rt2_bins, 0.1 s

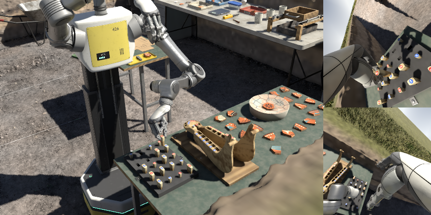R 529 55 604, 0 0 -100, 100 0 0, 104, tips 9 -10 133, 25 112 135, 7 113 135, -11 113 131. L 595 35 128, 42 4 -91, -12 99 -1, 4, tips 16 -35 134, 17 -63 135, 7 -48 72, -11 -45 63. Base. Camera 1727 -537 1055, -76 39 -52, 48 88 -5

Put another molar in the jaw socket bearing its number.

0 128 128 128 128 128 128 0 128 128 128 128 128 128 128 128 128 128 128 128 135 146 132 127 128 131 255 128 128 128 128 128 128 128 128 127 128 128 128 128 128 128
